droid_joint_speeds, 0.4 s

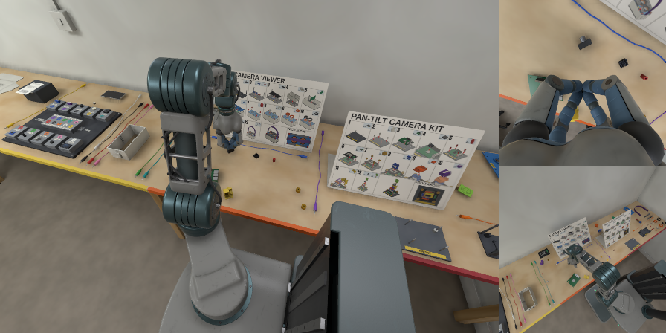R joints 52 32 13 111 0 56 116, 202 -481 119, 0 0 -100, -94 33 0, 7, tips 0 -13 156, 13 0 156, 0 12 156, -13 0 157. Torso joints 553. Base. Head -74 50. Camera -40 89 720, 17 -62 -77, -96 -27 0

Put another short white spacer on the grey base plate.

[0.16, 0.44, -0.36, 0.45, 0.01, -0.09, 0.17, 1.00, 0.000, 0.000, 0.000, 0.000, 0.000, 0.000, 0.000, 0.000, 0.000, 0.000, 0.000, 0.000, 0.000, 0.000, 0.000, 0.000, 0.00, 0.00]
